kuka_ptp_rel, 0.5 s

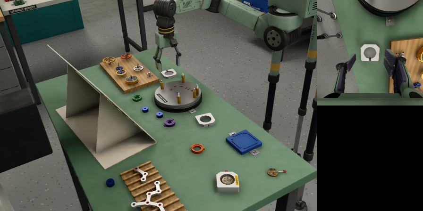R joints 79 102 -75 105 105 -100 124, 653 -199 51, 2 0 -100, 99 -10 2, 75. Torso joints 580. Camera 1222 969 729, -33 -76 -56, -89 45 -9

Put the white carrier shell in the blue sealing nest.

PTP_REL {A1 0.08, A2 1.83, A3 -3.01, A4 -0.49, A5 1.60, A6 2.41, A7 -0.86}
